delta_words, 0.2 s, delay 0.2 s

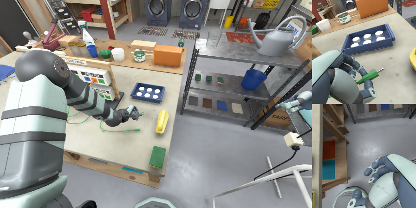R 397 330 271, -81 58 -6, 47 72 51, 20, tips 14 17 90, 14 62 91, 5 37 63, -8 34 55. L -97 589 428, 49 86 12, 17 4 -98, 3, tips 15 -27 91, 16 -47 92, 6 -38 53, -8 -36 47. Base. Head 10 49. Camera 678, 0 75 66, 100 0 0

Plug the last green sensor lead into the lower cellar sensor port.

R right 0 open 1t500500500i500500500m500500500r500500500 L left 57 up 27 away 11 tipaway 3 ccw 16 tipleft 4 close 3t500495498i501505497m500500500r500500500 B500500500
